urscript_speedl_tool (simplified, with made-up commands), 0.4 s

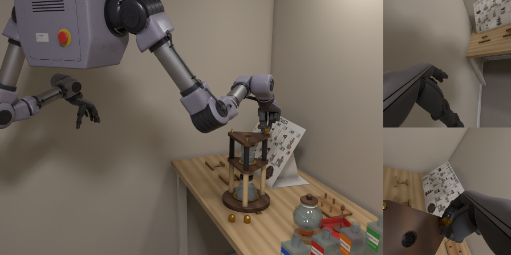R 288 403 1383, -1 100 -1, 48 1 88, 18, tips 16 30 124, 22 63 126, 5 64 125, -12 43 56, -28 40 51. L -470 416 1558, 1 100 0, -47 0 -88, 96, tips 15 12 123, 26 -105 124, 5 -106 125, -16 -106 122, -40 -102 103. Base. Camera 706, 0 27 96, 100 1 0

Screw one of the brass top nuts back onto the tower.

right: speedl(in_tool([-0.001, 0.006, -0.001, 0.00, 0.01, 2.09]), a=5)
right: rq_move(248)
right: set_thumb([0.000, 0.000, 0.000])
right: set_index([0.000, 0.000, 0.000])
right: set_middle([0.000, 0.000, 0.000])
right: set_ring([0.000, 0.000, 0.000])
right: set_little([0.000, 0.000, 0.000])
left: speedl(in_tool([0.000, 0.000, 0.000, 0.00, 0.00, 0.00]), a=5)
left: rq_move(0)
left: set_thumb([0.000, 0.000, 0.000])
left: set_index([0.000, 0.000, 0.000])
left: set_middle([0.000, 0.000, 0.000])
left: set_ring([0.000, 0.000, 0.000])
left: set_little([0.000, 0.000, 0.000])
set_base([0.000, 0.000, 0.000])
